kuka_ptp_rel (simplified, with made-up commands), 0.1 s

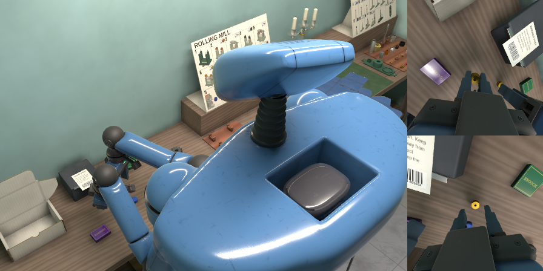R joints -32 48 58 0 -106 2, 598 107 54, 0 0 -100, 50 -87 0, 42. L joints 1 12 120 0 -110 46, 537 221 71, 37 1 -93, 68 -68 27, 19. Torso joints 627. Base. Camera -399 547 1224, 57 -48 -67, -64 -77 1

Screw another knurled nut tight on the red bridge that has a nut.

R: PTP_REL {A1 -0.01, A2 0.07, A3 -0.49, A4 0.00, A5 0.41, A6 0.01}
L: GRIP(0.5)
